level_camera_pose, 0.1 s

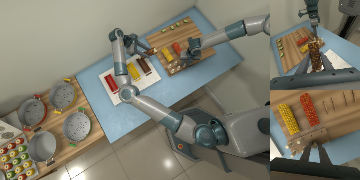R 301 1029 461, 0 100 0, 100 0 -5, 30. L 26 903 498, 70 71 -5, -6 -1 -100, 45. Base. Camera 1086, -7 96 26, 100 7 0
R575757365500600500600500495030 L507726375570571495494499400045 B500500500

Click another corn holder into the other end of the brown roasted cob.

R575757365500600500600500495000 L507726375570571495494499400033
